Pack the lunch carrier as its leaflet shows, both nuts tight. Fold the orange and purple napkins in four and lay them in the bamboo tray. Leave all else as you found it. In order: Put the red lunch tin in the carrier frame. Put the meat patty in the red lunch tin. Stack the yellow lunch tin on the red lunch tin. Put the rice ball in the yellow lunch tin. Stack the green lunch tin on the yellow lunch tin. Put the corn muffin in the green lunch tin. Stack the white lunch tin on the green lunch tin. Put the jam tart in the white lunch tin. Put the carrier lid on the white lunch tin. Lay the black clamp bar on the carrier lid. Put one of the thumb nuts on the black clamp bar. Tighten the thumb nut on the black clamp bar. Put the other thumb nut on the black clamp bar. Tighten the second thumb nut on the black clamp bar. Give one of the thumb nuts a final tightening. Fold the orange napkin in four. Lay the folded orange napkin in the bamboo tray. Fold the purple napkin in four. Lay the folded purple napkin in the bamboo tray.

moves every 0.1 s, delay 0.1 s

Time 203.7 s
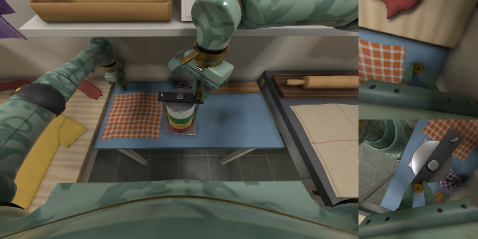C561 R517576313500600500437500578024e588517304 L423626370500600500499500600024e410563298

R499499500501542501500
R498499500501526500500
R498499500500509500500
hold
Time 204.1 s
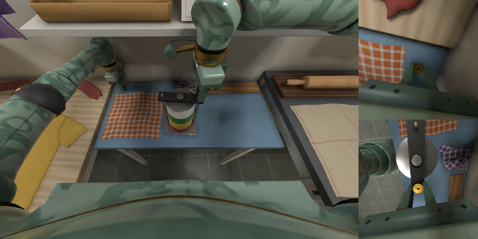C561 R517576313501600500489500599024e588519304 L423626370500600500499500600024e410563298

hold
R499499500500499501512
hold
R499500500
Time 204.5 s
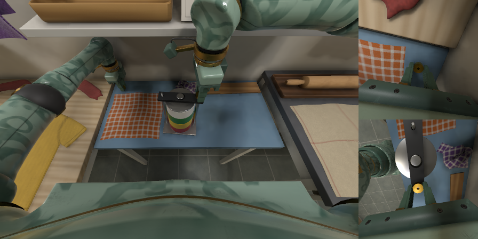C561 R517576313500600500491500600035e589520304 L423626370500600500499500600024e410563298

hold
R500500500501490500500
R500499499501471500500
R500499499500458500500
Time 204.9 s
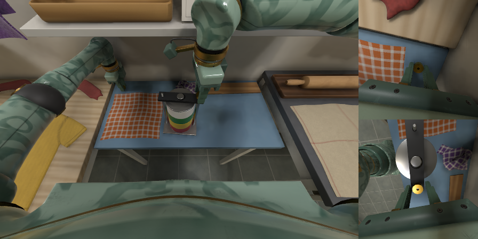C561 R517577313500600500488500599036e589519304 L423626370500600500499500600024e410563298

R500500499500455499500
R500499500500455499500
R500499500500455500500
R500500499500455500500
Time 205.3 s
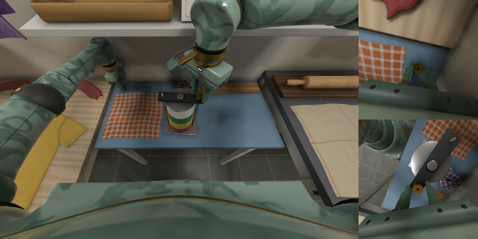C561 R517576313500600500426500568036e588516304 L423626370500600500499500600024e410563298

R500500499500455500500e501497499
R500499500500454500500
R500499500500454500500
R500499499500455499500
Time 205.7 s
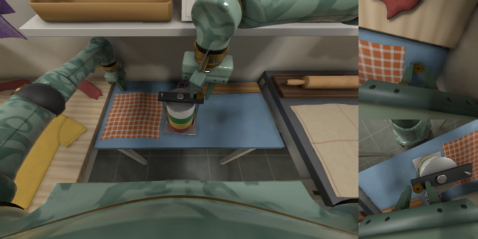C561 R517576313500600500400500505036e588513303 L423626369500600500499500600024e410563298

R500500499500455499500
R500499500500465500500
R500499499500484500500
hold
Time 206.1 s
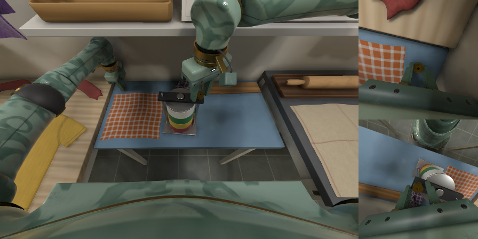C561 R517576313500600500417500444036e588511302 L423626370500600501499499600024e410563298

hold
hold
R500500500500500500464
hold
hold
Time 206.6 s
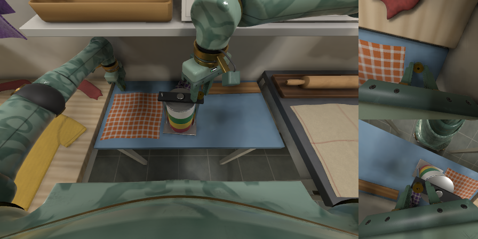C561 R517576313500600500419500442025e588511302 L423626370500600500499500600024e410563298

hold
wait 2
R500499499500519500500
R500499499500539500500
R500499499500545500500
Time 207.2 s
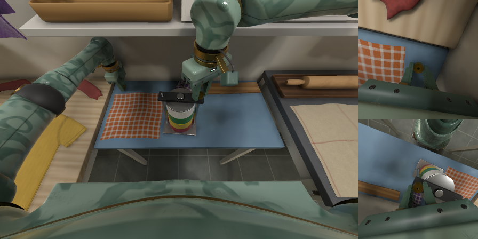C561 R517576313500600500416500445024e588511302 L423626370500600500499500600024e410563298

R500499499500545501500
R500499499500545501500
R499499499500545500500
R499499499500546500500
